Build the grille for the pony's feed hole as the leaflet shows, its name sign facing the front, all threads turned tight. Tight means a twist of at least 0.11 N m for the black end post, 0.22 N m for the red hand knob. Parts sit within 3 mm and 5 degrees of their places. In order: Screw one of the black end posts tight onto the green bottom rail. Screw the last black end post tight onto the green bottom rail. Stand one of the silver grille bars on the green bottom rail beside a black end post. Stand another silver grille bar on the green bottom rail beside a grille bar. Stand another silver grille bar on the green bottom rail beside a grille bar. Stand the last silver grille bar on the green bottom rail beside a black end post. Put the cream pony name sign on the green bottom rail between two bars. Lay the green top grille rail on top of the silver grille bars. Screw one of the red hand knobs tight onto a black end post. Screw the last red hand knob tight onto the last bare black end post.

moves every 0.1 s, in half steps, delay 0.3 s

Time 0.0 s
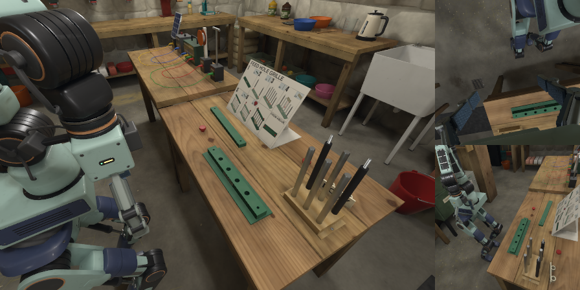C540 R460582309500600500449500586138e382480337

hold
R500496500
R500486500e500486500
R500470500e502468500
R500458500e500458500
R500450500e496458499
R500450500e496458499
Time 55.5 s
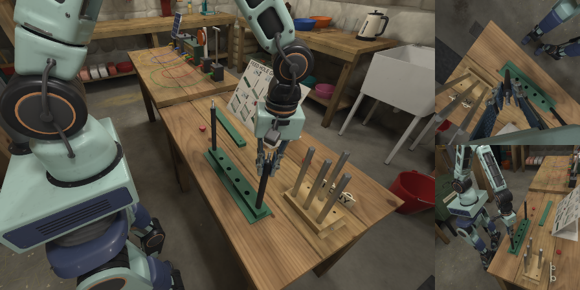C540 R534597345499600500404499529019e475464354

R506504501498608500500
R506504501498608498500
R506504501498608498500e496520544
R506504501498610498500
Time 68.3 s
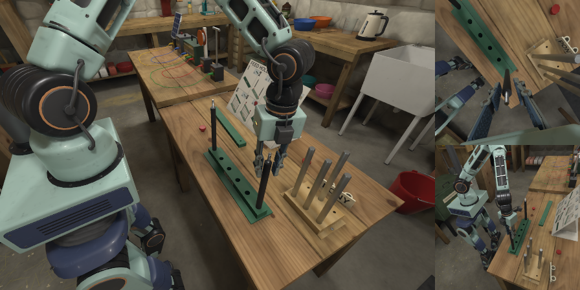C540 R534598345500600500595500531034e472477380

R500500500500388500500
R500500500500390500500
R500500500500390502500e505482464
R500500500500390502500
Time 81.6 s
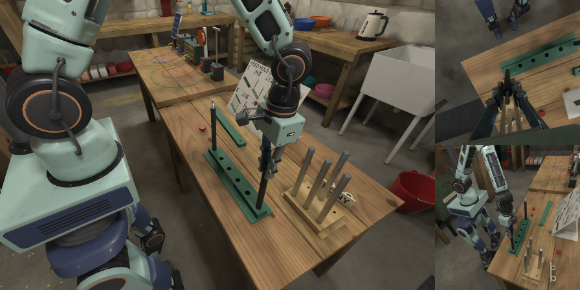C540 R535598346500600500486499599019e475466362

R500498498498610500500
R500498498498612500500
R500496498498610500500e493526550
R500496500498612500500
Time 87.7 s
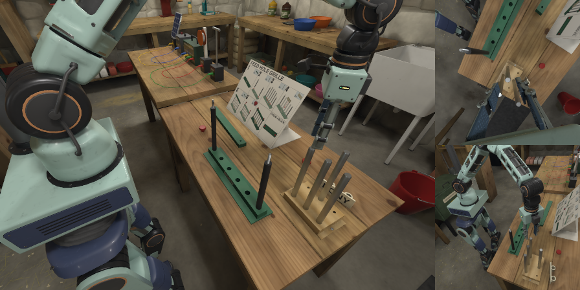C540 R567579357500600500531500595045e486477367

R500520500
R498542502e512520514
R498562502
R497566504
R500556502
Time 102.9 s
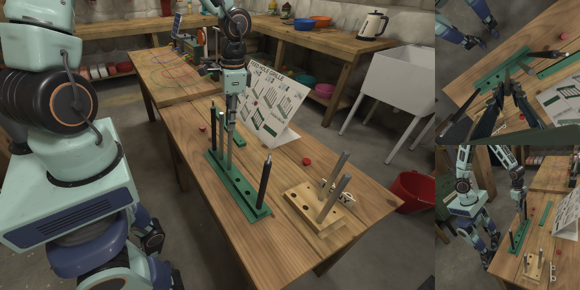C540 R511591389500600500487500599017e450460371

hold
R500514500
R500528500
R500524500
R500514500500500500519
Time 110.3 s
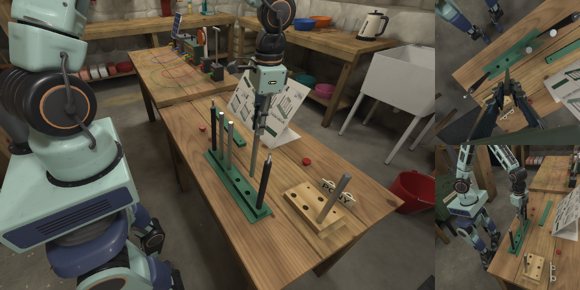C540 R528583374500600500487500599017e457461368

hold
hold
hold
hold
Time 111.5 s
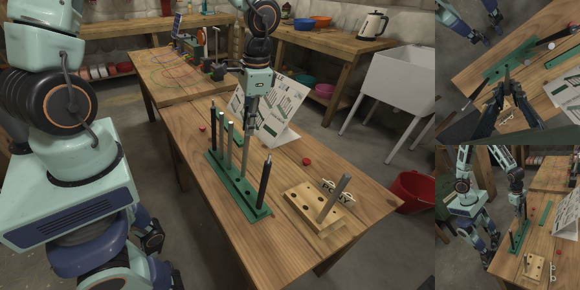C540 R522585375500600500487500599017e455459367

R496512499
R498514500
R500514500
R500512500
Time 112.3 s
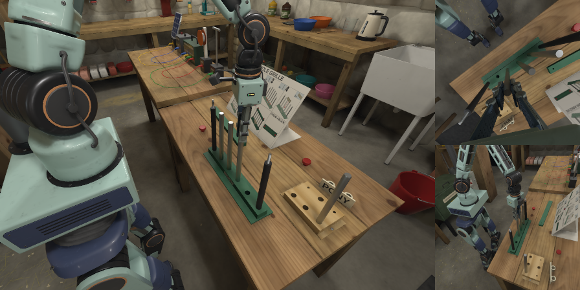C540 R519591375499600500487500599017e456461368

R500528500
R500526500
R500514500500500498519
hold
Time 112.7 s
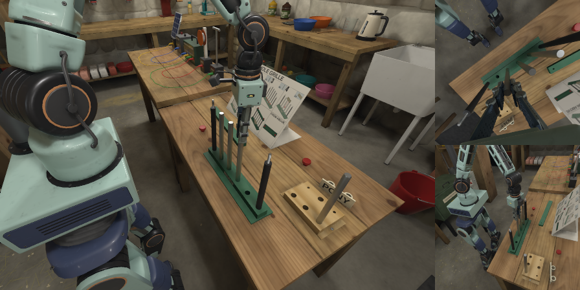C540 R519593375499600500487500599017e458462370

R500502500
hold
R500496500
R498476500
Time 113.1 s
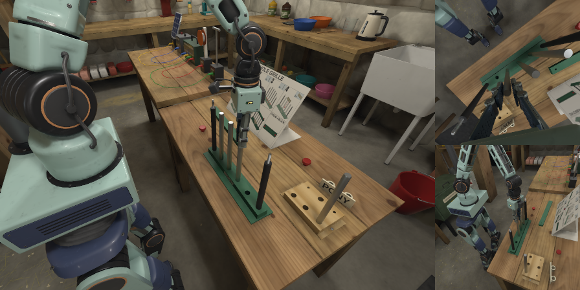C540 R519596375500600500487500599032e459462370

R500450500e472484486
R502430498
R507420495500500502509
R527424481
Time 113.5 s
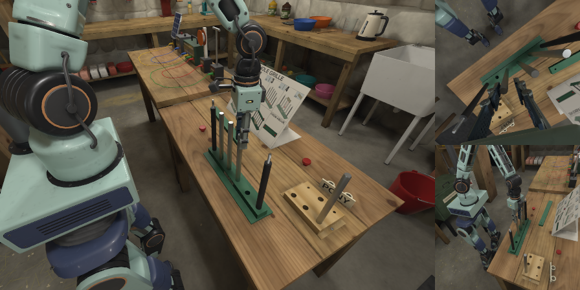C540 R519592375500600500487500599036e455460368

R549434466
R569448453
R582458442
R587470439
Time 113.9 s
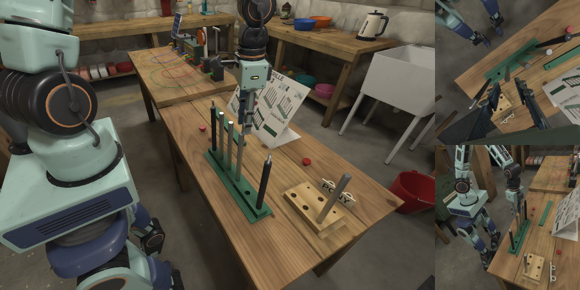C540 R523576372500600500487500599045e452456362

R591480438
R591490438e572536508
R591498438e574542504
R591506436
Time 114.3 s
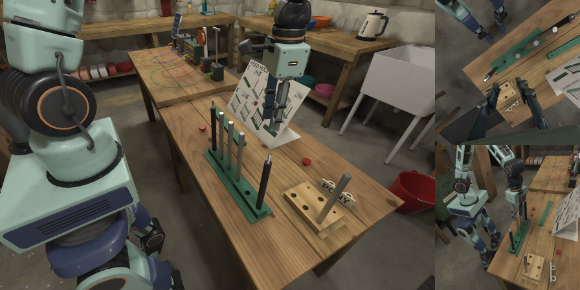C540 R543567358499600500487500599045e464461362

R589516435
R587528437
R582538442
R567544454
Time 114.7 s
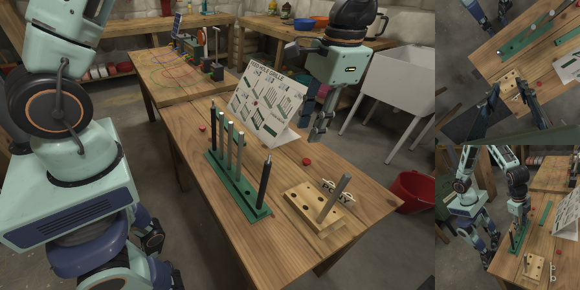C540 R561568346499600500487500599045e482471361

R549544464
R529530482
R513514492
R504504499
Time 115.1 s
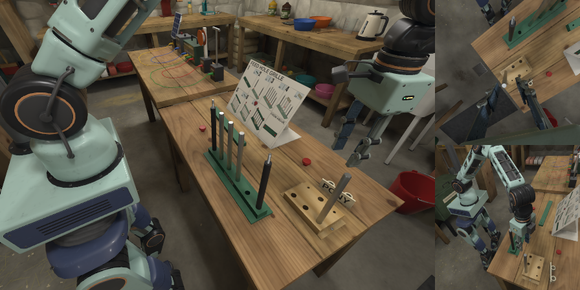C540 R577576335498600500487499599045e497483355

hold
hold
hold
hold
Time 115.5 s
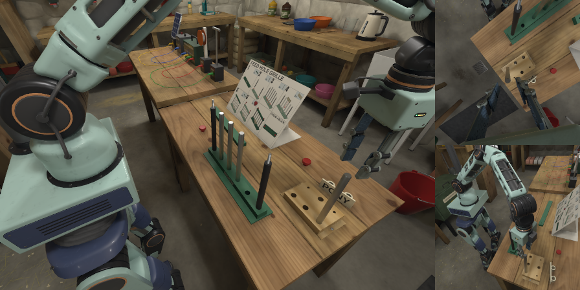C540 R580579333499600500487500599045e498485354

R500520500
R500542500
R500562502e513522512
R498564502e512524514
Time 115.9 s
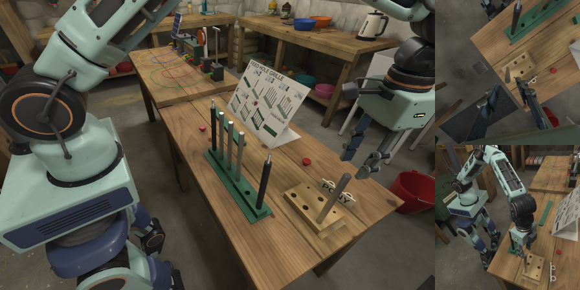C540 R580580333500600500487500599045e499485354

R496556499
R500540500
R500520498
hold
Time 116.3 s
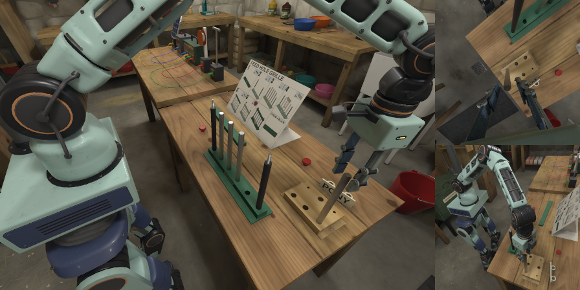C540 R579594333499600500487500599045e502490356

hold
R500500502500500500460
R500500502500500500460
R500500500500500500460
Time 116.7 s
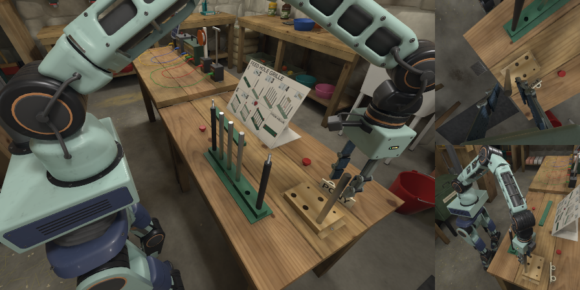C540 R579596333500600500487500599045e502491356

R500500500500500500463
hold
R500500500
hold
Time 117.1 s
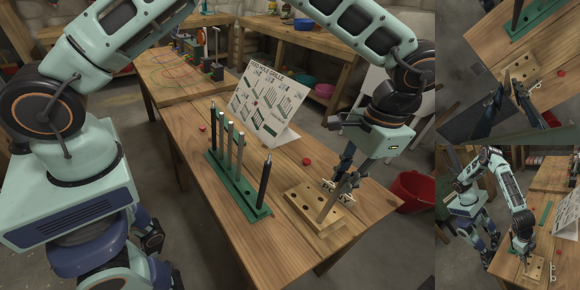C540 R579596333500600500487500599018e502491356

hold
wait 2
R500476500
R500452502
R493432507
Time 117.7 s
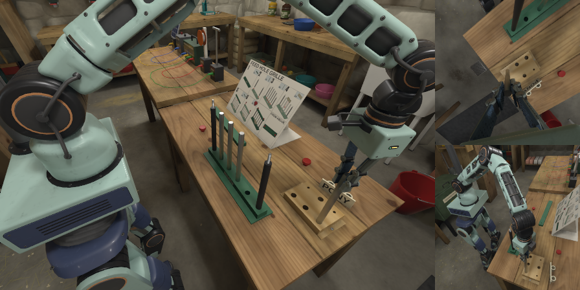C540 R579596333500600500487500599017e502491356

R481428518
R460436539
R440450558
R428470569e430450539
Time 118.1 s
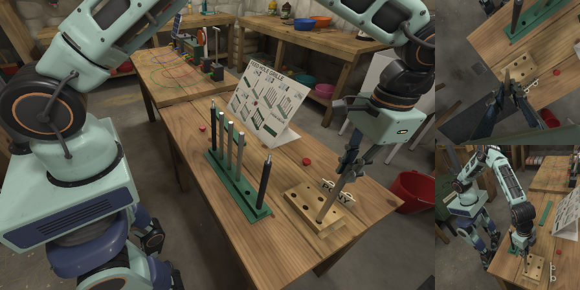C540 R578584335500600500487500599017e497485357

R422486570e428456539
R418502570
R415510563
R408518550
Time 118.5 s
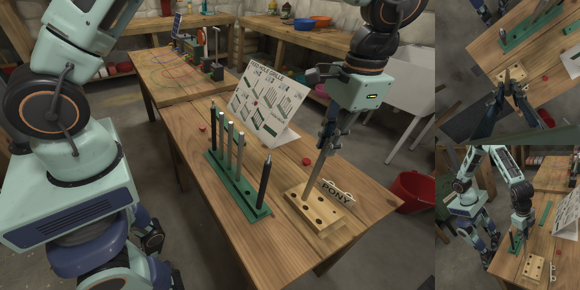C540 R563577349500600500487500599017e482473364

R408522538
R416524523
R432522507
R458514500
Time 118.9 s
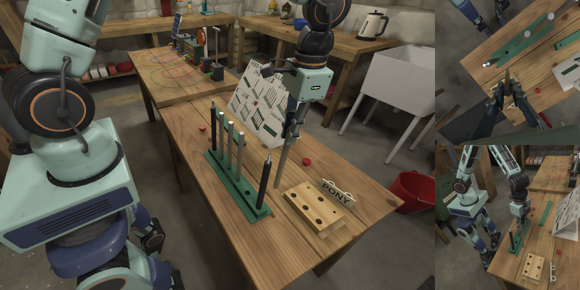C540 R543580360500600500487500599017e468465367

R480506499
hold
R498500502
hold
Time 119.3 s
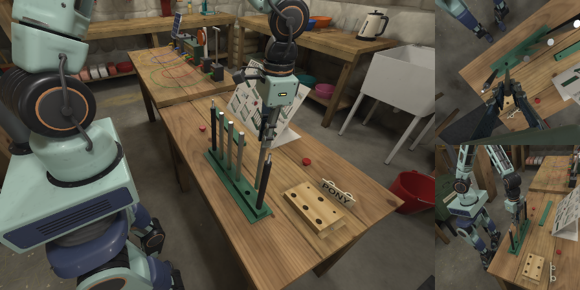C540 R533584361500600500487500599017e463462365

R500500500
hold
hold
R500498500
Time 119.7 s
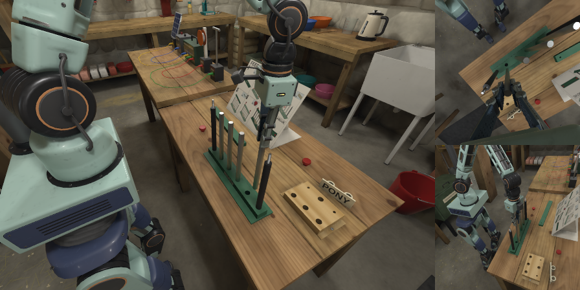C540 R533584361499600500487500599017e462462365

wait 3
R490504499
R478508499
R474510499
R476510497
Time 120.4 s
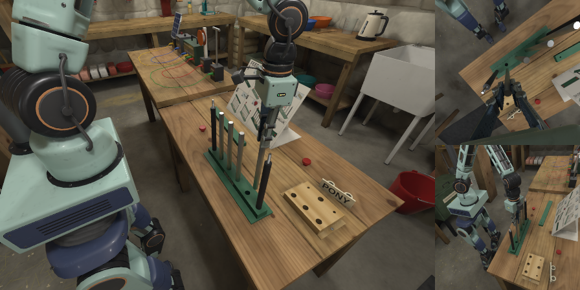C540 R533584361500600500487500599017e462461365

R482512498
R490512501
R496514501e502506512
R498514500
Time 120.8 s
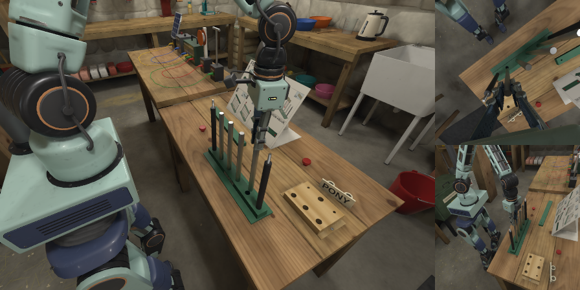C540 R528586360500600500487500599017e460460364

R500514500
R500512498
R500506500
R500502500
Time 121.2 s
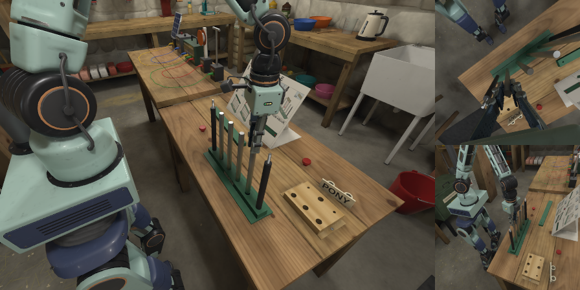C540 R527590361499600500487500599017e461462366

hold
hold
R500514500
R500526500
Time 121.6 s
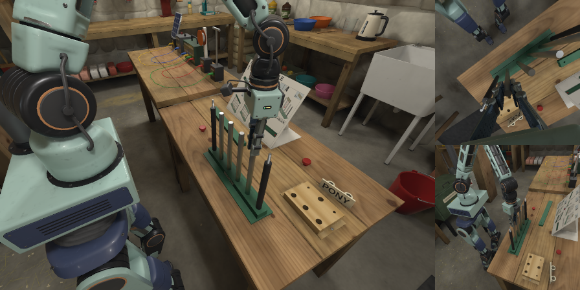C540 R527591360499600500487500599017e462462366

R500524500
R500514500500500498519
R498506500
R498502500500500500500
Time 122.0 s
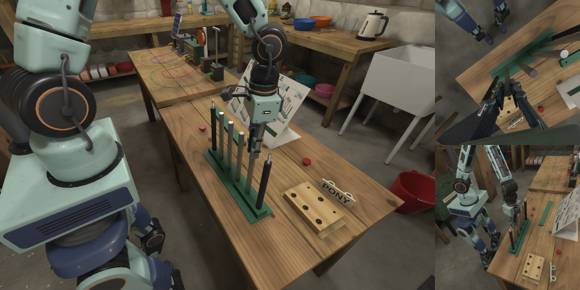C540 R527596360500600500487500599017e465464368

hold
R502496500
R500478500
R500456500
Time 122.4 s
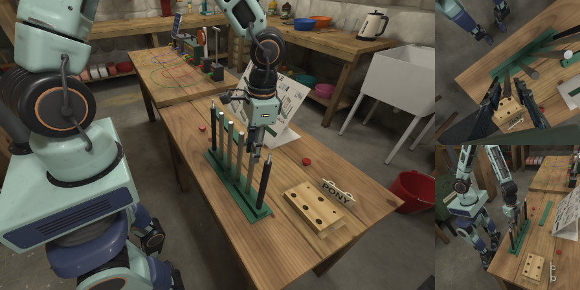C540 R527596360500600500487500599036e465464368

R500438500
R504430499500504500540
R517442496499512504540
R531462492499524508540
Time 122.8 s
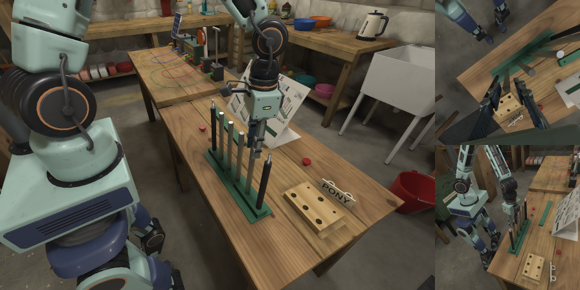C540 R527585360500600500487500599036e460460365

R556478485498540512540
R575486480502556514540
R588504476504570517540e601570530
R592524476506578517540e613584517
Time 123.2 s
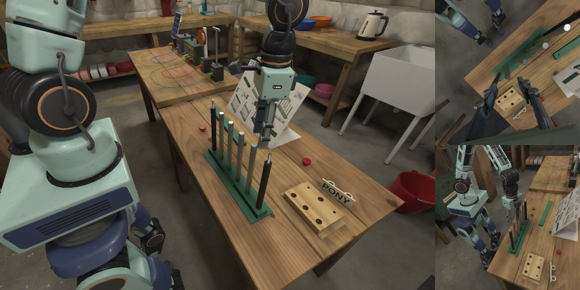C540 R534578359495600500505500600069e462462365

R591544480510582517540e616588495
R585556481514582514527e604584476
R579564484517580512500
R576572490517582510500
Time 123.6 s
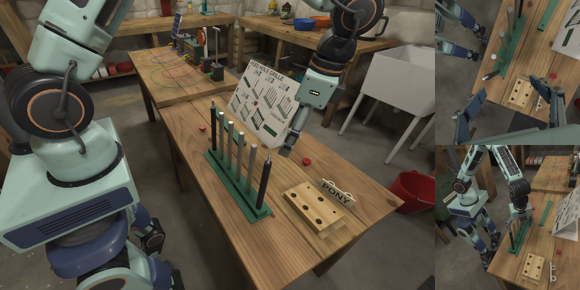C540 R553582354484598510558501581125e486479369

R573576494517582506500
R569580497520582503500
R569582499520584499500
R566582501521582495500e525538481
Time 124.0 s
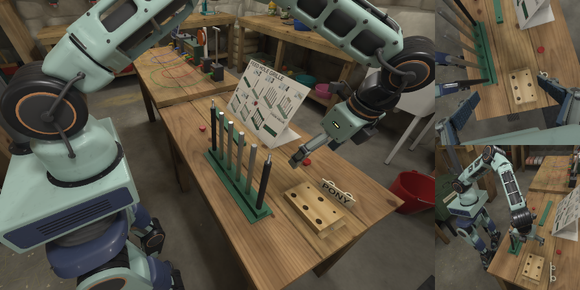C540 R569597352487594531594502534138e503496360

R564582505519582492500e517532492
R562584506517582490500e512528500
R561580510516580488500e507526507
R555574509514574488500e504524513
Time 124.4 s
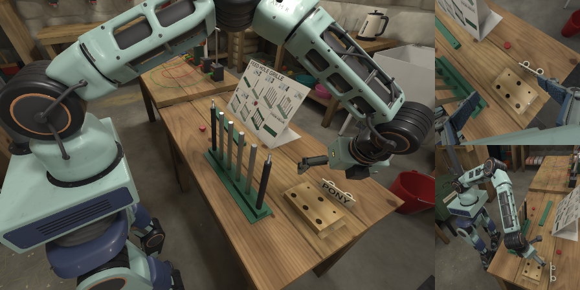C540 R584615352511588546596501474138e510506355

R543560508510562487500e504522513
R530544504505544491500e500516516
R518528502501528494500
R508514503501514496500
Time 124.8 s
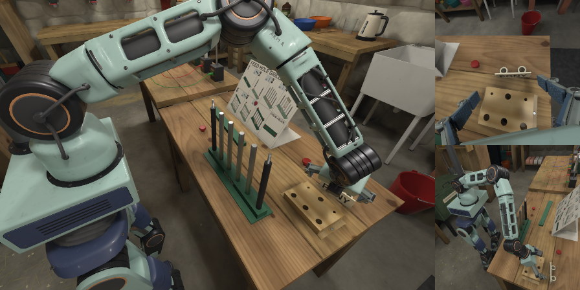C540 R596630354542581542570501428138e512512356

hold
hold
hold
hold
